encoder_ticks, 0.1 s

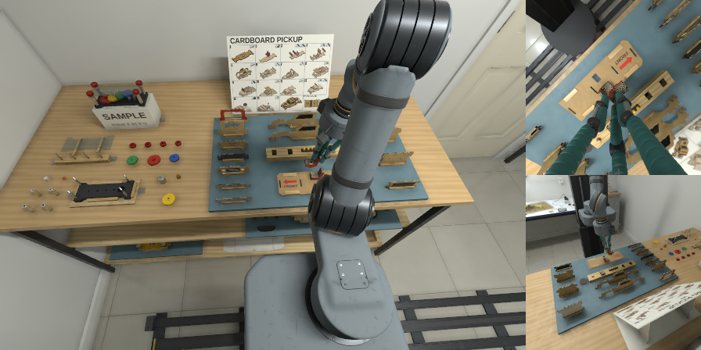R joints 0 19 16 128 1 44 -40, 484 -48 137, 1 14 -99, 0 99 14, 16. Torso joints 774. Base. Camera 10 164 775, 54 -3 -84, -6 -100 0
2049,2259,2229,3507,2059,2553,1590,16,774,0,0,2048

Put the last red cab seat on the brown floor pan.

2081,2284,2215,3597,2085,2483,1537,13,774,0,0,2048
